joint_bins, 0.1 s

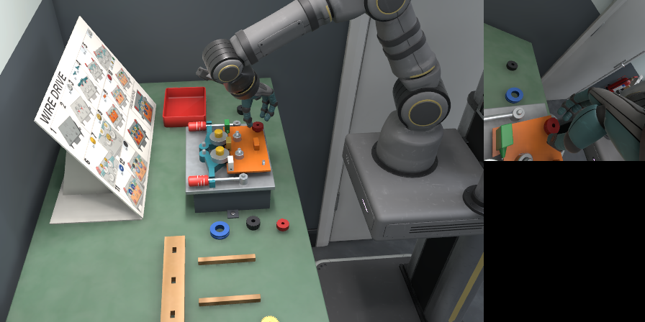R joints 10 22 18 95 -23 97 155, 401 -42 944, 1 0 -100, -80 -60 -1, 32, tips 12 17 104, 20 61 105, 6 61 106. Torso joints 484. Base. Camera 507 832 1583, -6 -75 -66, -100 8 0

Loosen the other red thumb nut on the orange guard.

128 129 128 130 129 125 131 100 128 128 128 128 128 128 128 128 128 128 128 128 128
